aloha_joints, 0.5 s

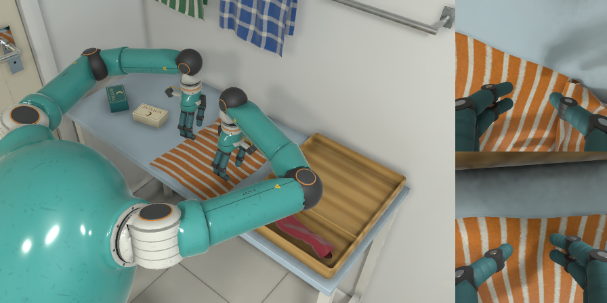R joints 108 53 -62 105 -91 99 77, 494 -87 35, -2 0 -100, -100 1 2, 46, tips 0 -32 146, 12 31 147, -12 31 147. L joints 110 52 -59 99 -92 101 87, 528 89 64, 2 -1 -100, 96 28 2, 46, tips 0 32 146, 12 -31 147, -12 -31 147. Torso joints 308. Base. Camera -224 -683 966, 56 47 -68, 65 -76 1
[1.921, 0.901, -1.027, 1.722, -1.602, 1.766, 1.520, 0.36, 0.000, 0.032, 0.146, 0.012, -0.031, 0.147, -0.012, -0.031, 0.147, 1.882, 0.924, -1.074, 1.838, -1.584, 1.720, 1.337, 0.37, 0.000, -0.032, 0.146, 0.012, 0.031, 0.147, -0.012, 0.031, 0.147, 0.308, 0.000, 0.000, 0.000]

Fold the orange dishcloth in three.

[1.851, 0.921, -1.043, 1.842, -1.619, 1.727, 1.329, 0.37, 0.000, 0.032, 0.146, 0.012, -0.030, 0.147, -0.012, -0.031, 0.147, 1.872, 0.922, -1.079, 1.840, -1.595, 1.712, 1.337, 0.37, 0.000, -0.033, 0.146, 0.012, 0.031, 0.147, -0.012, 0.031, 0.147, 0.308, 0.000, 0.000, 0.000]
